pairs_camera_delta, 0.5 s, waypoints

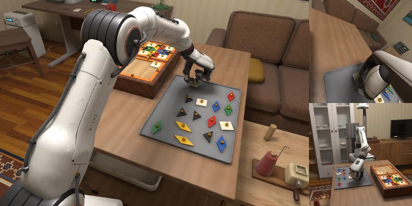R 193 -99 995, -3 78 63, 95 -18 26, 0, tips 24 52 154, 26 79 157, 9 62 101, -14 57 90, -30 56 81. Base. Camera 578, 3 -77 -63

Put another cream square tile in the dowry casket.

position x=-58 y=-76 z=-31 rotation rx=-0.1 ry=+0.0 rz=+0.0 thumb thumb_x=+0 thumb_y=+2 thumb_z=-1 index index_x=+0 index_y=-1 index_z=-1 middle middle_x=+0 middle_y=+0 middle_z=+0 ring ring_x=+0 ring_y=+0 ring_z=+0 little little_x=+1 little_y=+0 little_z=+0 | base forward=+0 left=+0 turn_left=+0.0
